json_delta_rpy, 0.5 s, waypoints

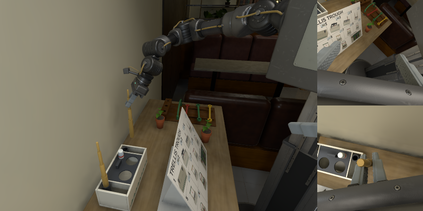R 483 -579 290, 52 -20 -83, -36 -93 0, 11. L 358 52 517, -36 -76 -54, -93 26 25, 110. Camera 768 121 695, -48 -73 -49, -84 54 0

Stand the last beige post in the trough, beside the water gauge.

{"right": {"position": {"x": 67.8, "y": 65.4, "z": 18.5}, "rotation": {"roll": -0.2, "pitch": -0.4, "yaw": 13.6}, "grip": 0.00}, "left": {"position": {"x": 0.3, "y": 0.2, "z": -0.1}, "rotation": {"roll": 0.0, "pitch": 0.0, "yaw": 0.1}}}
